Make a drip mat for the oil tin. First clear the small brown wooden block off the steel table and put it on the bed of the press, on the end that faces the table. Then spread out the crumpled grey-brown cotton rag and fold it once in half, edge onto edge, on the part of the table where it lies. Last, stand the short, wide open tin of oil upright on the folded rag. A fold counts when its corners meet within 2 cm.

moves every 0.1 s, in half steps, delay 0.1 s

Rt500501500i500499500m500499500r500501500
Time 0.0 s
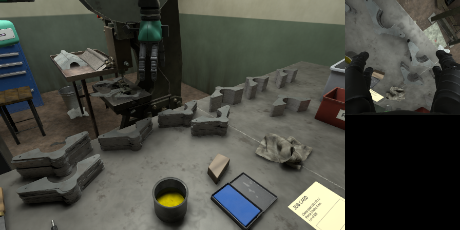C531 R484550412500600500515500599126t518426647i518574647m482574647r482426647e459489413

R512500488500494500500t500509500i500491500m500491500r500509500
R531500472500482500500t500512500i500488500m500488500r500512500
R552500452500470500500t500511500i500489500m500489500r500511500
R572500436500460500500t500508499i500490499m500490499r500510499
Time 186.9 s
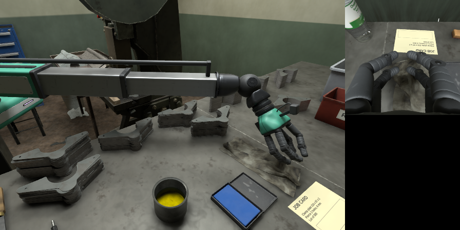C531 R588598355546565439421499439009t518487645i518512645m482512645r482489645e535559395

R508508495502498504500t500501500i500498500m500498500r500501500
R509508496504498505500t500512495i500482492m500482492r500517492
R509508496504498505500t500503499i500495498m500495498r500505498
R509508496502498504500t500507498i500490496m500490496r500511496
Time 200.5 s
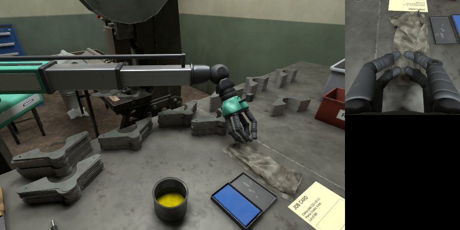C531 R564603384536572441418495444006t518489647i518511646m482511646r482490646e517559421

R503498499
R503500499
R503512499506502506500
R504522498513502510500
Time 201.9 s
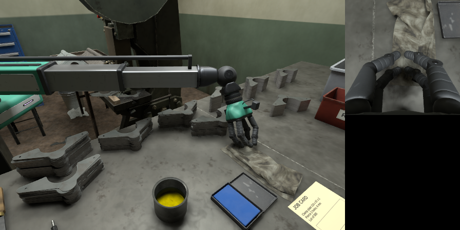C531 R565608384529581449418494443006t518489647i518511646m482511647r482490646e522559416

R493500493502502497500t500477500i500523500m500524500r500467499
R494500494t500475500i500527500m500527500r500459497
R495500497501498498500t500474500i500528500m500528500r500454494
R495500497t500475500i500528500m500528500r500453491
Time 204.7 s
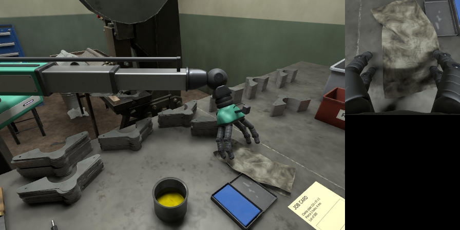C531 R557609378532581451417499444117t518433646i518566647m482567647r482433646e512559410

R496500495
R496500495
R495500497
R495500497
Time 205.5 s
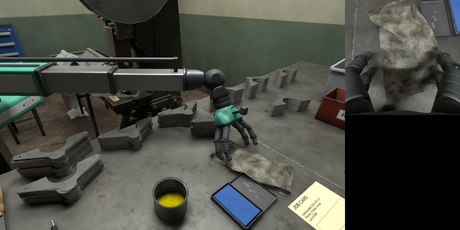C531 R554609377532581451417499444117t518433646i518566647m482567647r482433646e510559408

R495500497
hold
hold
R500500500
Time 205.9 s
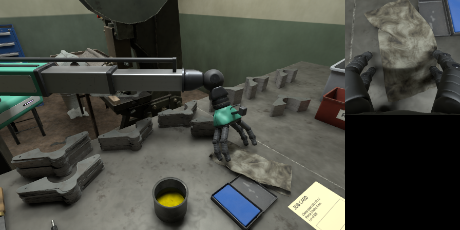C531 R554609376532581451417499444117t518433646i518566647m482567647r482433646e509559408

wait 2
R498492499496500495500
R497484501491500492500
R495474504486498489500
R496470502482498487500
R496480502489500491500
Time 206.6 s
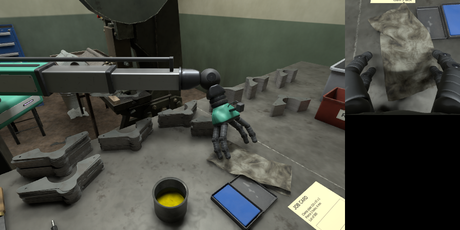C531 R553604376538574445418500443117t518433646i518566647m482567647r482433646e504558412

R499494502495500497500
hold
hold
R488490493493496496500t500504500i500497499m500496500r500505500
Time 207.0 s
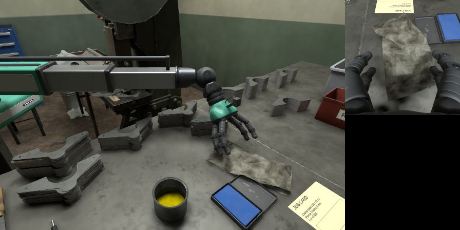C531 R553602376539571442417500443117t518433646i518566647m482567647r482433646e504558413

R474482484490492494500t500512500i500489499m500488500r500513500
R464488478492490498500i500489500m500488500r500513500
R463498475495488501500t500508500i500488500m500488500r500513500
R463500475498488503500t500505500i500488500m500488500r500513500
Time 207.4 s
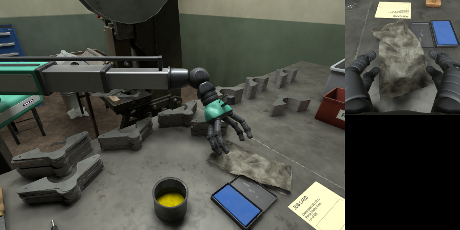C531 R547600373545567441421498439096t518444647i518556647m482556647r482445646e493559410

R462500474498488503500t500504500i500488500m500488500r500513500
R462500474498488503500t500506500i500488500m500488500r500513500
R463502475498488503500t500508500i500488500m500488500r500512500
R465502474498488503500t500509500i500489500m500490500r500505500
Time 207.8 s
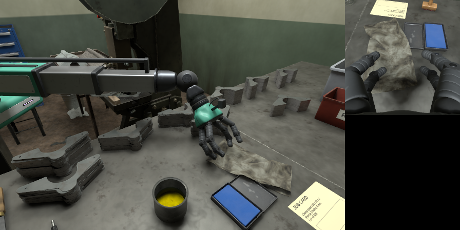C531 R539600367548567444428495431075t518450647i518542647m482542647r482460646e483558403

R465500474496488502500t500509500i500495500m500495500r500505500
R462500474497488501500t500509500i500496500m500496500
R463502475499488502500t500502500i500495500m500495500r500505500
R471502482498490503500t500510498i500482496m500482496r500518496
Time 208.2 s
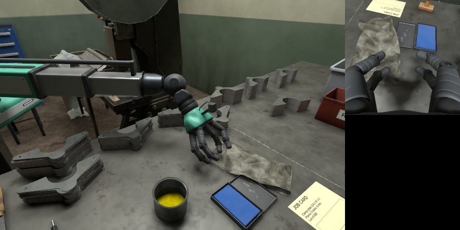C531 R531600361552567448434492425056t518462647i518534647m482534647r482466646e472559396

R482500487499494502500t500502500i500499500m500498500r500501500
R491498492500498500500t500512499i500490498m500489498r500511498
Rt500501501i500509502m500509502r500491502
hold
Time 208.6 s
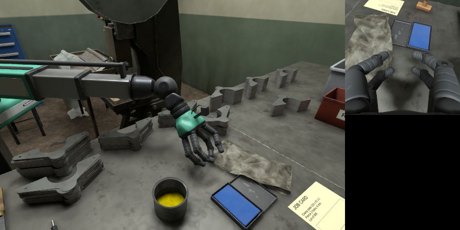C531 R527600359554567449438491422038t518470646i518524645m482524645r482476645e469559394

R500500500m500509501
Rt500498500
R500502500
R505508503503500507500
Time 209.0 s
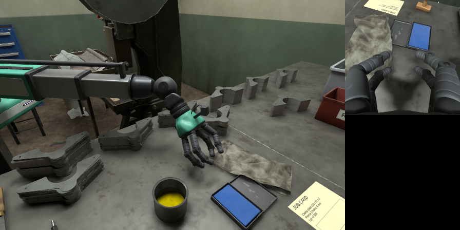C531 R527600359554567449438491422049t518467647i518533647m482532647r482467647e469559394

R509518505504502512500
R509526505507502519500
R508530502513502522500
R506524501511502516500
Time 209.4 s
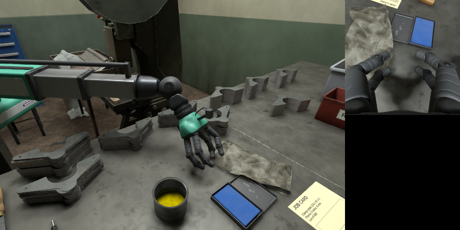C531 R528605360546575452438488423050t518467646i518533647m482533647r482467647e477558393

R503516499506502509500
hold
R500502500502500501500
hold
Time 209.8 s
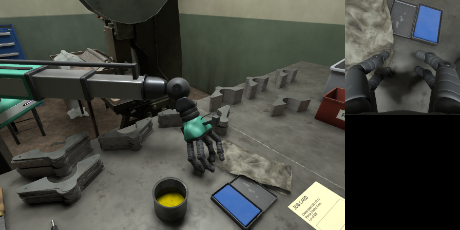C531 R529608360541580455438488423050t518467646i518533647m482533647r482467646e479559392

hold
R502500504
R505500508
R507500511
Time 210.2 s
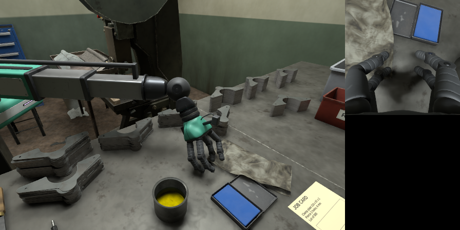C531 R529608361540580455438488423050t518467646i518533647m482533647r482468646e480559392

R508500514
R509500515
R509500515
R509500515r500498501
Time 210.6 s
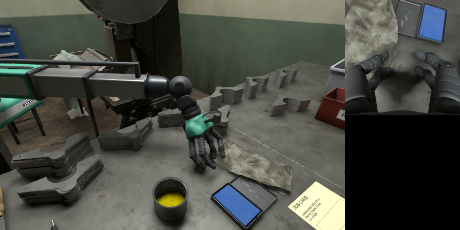C531 R531608364540580455438488423050t518467646i518533647m482533647r482468646e482559395

R509500515
R507500511
R505502508
Rr500497500
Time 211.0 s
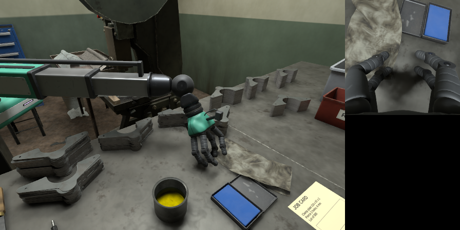C531 R533608367540580455438488423050t518467646i518533647m482533647r482468647e483559397

hold
R502500501r500496500
hold
Rr500496501
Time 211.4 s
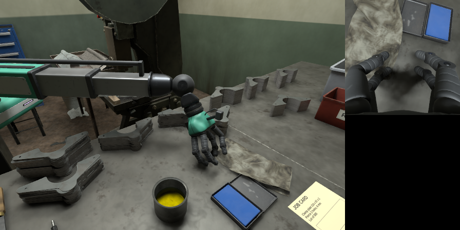C531 R533608367540580456438488423050t518467646i518533647m482533647r482467646e483559397

hold
R503502499499498502500
R504502500499494502500
R506502501500488500500
R510502504500482500500
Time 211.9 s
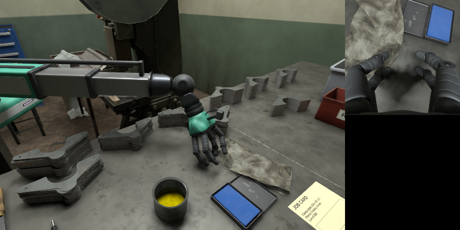C531 R534608367542580458442488420050t518467646i518533647m482533647r482468646e483559397

R512502503499478502500r500495501
R514502504499476502500
R514502504500476500500r500493501
R514502504500478500500
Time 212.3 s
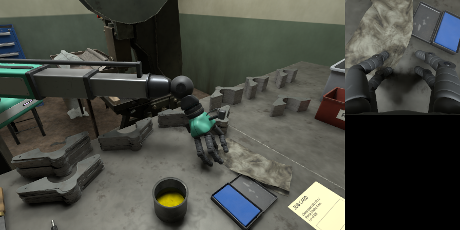C531 R536608368548581466457488411050t518467646i518533647m482533647r482470646e482559393

R512500503498480499500r500491502
R510500504498484499500
R506500501498490499500r500491502
Rr500491502
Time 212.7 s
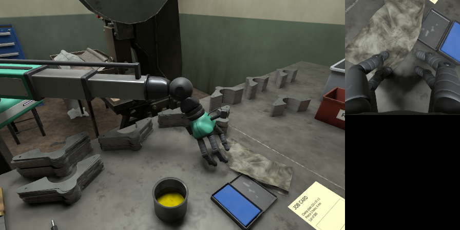C531 R538608369552580471467487406050t518467646i518533647m482533647r482469646e481559391

Rr500491501
Rr500491501
Rr500490501
R501502503500504500500
R500502504500516500500
R497502505497526501500
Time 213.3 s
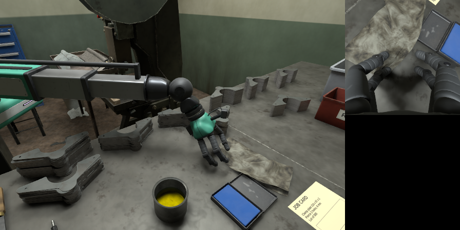C531 R538608369552580470465488407050t518467646i518533647m482533647r482467646e482559392

R494502506497528501500
R492502505500530500500r500491502
R492502505500530500500
R494502506499530502500
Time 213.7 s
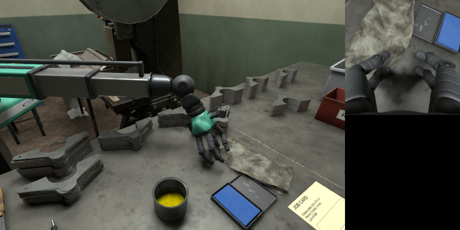C531 R536608370544580460446488417050t518467646i518533647m482533647r482467646e485559398

R494502506499530502500
R494502506499530502500
R494502506498530503500
R495502509498530503500
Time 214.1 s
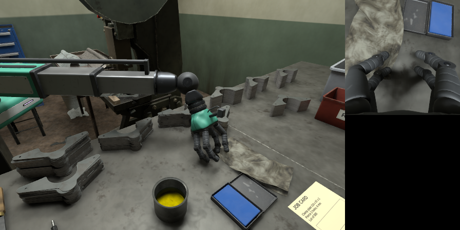C531 R534608371534580451429488431050t518467646i518533647m482533647r482466646e489559404

R495502509499530502500
R494502506499530502500
R496502507498528503500
R496502507498524503500r500493502
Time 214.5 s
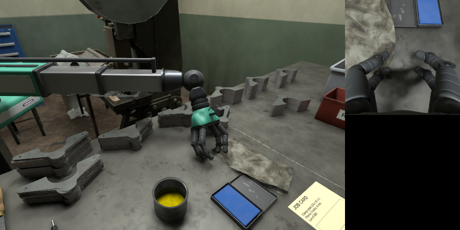C531 R533608372523580444415488449050t518467646i518533647m482533647r482466646e495559408

R499502506501514503500r500494502
hold
R500502500
R500502500498500503500r500494502
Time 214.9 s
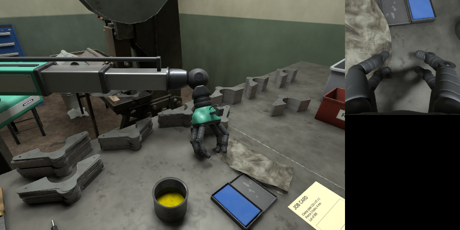C531 R532608373518580443411489456050t518467646i518533647m482533647r482466647e496559409

hold
R500500500497500501500r500495502
R500492500492498498500r500495501
R498482499485496493500
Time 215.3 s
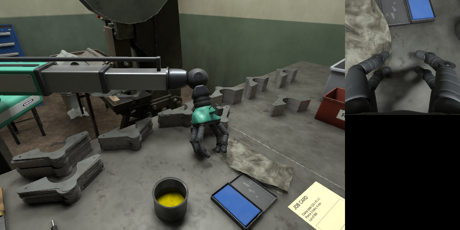C531 R532607373519579441411488456050t518467646i518533647m482533647r482463648e495559410

R496470500482496487500r500501499
R490470496483492485500r500504499
R488478486491482485500r500505499
R485486475497476486500
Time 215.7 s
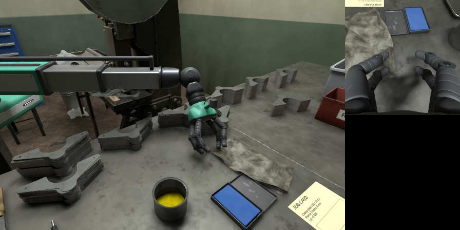C531 R531601371532569435414493450050t518467646i518533647m482533647r482465647e486559412

R481492470500474488500
R484496472501476491500
R487496478502482492500
R492498486500488496500
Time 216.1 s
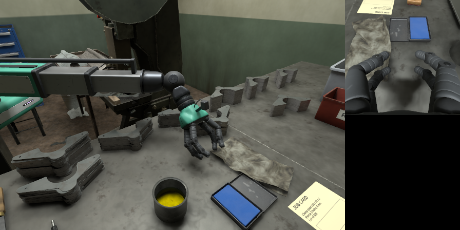C531 R528600366547567442423499436050t518467646i518533647m482533647r482466647e474559403

R496498495501494498500
hold
hold
R504506500501492505500t500502500i500497500m500498500r500503500
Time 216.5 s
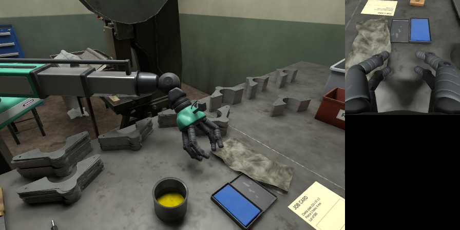C531 R527600365550566444425500434050t518467646i518533647m482533647r482466647e472559402

R508512502504482509500t500505500i500495500m500495500r500506500
R511516505507472511500
R514520508508466514500i500495499m500495500r500505499
R515520509506462513500t500510498i500484496m500485497r500516496
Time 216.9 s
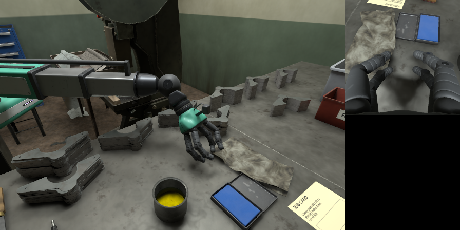C531 R530603367553573457439497421040t518471647i518528647m482528647r482472647e472558397

R515518509505460510500t500501500i500499500m500499500r500501500
R515514507505460508500r500497501
R515510507506460506500
R515506507505460503500
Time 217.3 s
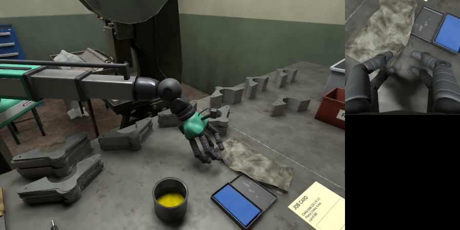C531 R534607369558578477466498406037t518473646i518526647m482526646r482474647e473559388

R515504507504460500500i500502500
R516502508503458499500m500501500
R516498508504458498500
R515492509503460495500
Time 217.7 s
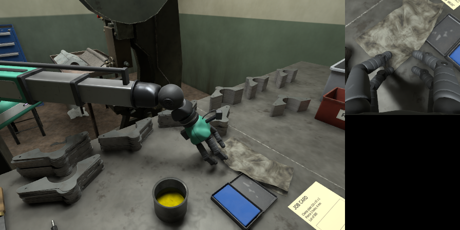C531 R537607372562578499497500400039t518473646i518527647m482527647r482473647e474559378

R515488507502460492500
R515486507502460489500
R515484507502462489500
R513486506501470491500
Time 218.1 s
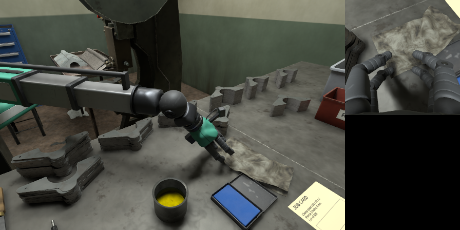C531 R541604374565573519527501404039t518473646i518528647m482527647r482473647e476559369

R509488505500480493500
R503492502500490496500
hold
hold
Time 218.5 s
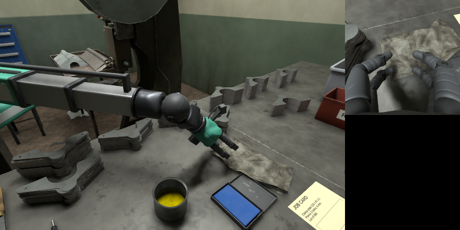C531 R542602374566571526536500407039t518473646i518528647m482527647r482473647e477558366

hold
R502508501497494505500
R503518502495488511500
R507524504493484515500
R507526504491482518500
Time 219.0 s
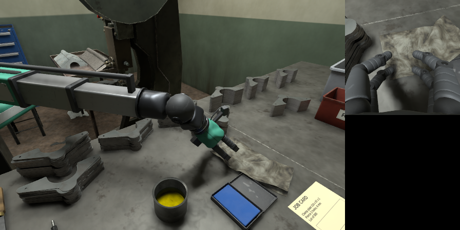C531 R542605375559576528543500410039t518473646i518528647m482527647r482473647e482558365

R505522503493484515500
R502514501496490510500
hold
R500504500499500502500
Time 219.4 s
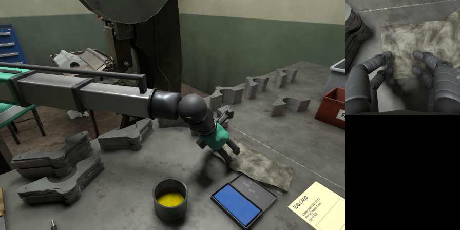C531 R543609376550582529551500414039t518473646i518528647m482527646r482473647e488558365

Rr500499500
hold
R500502500t500504500i500496500m500496500r500504500
Rt500505500i500495500
Rt500505500i500495500r500504500
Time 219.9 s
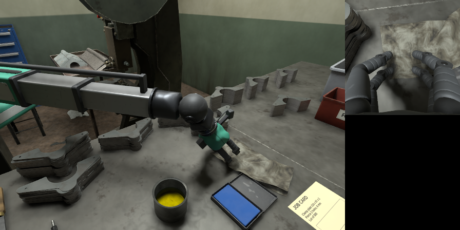C531 R543609376549582529550500414033t518476646i518525647m482526646r482475646e488558365

Rt500505500i500495500m500496500r500504500
Rt500505500i500495500m500496500r500504500
Rt500505500i500495500r500504500
Rt500505500i500495500m500496500r500504500
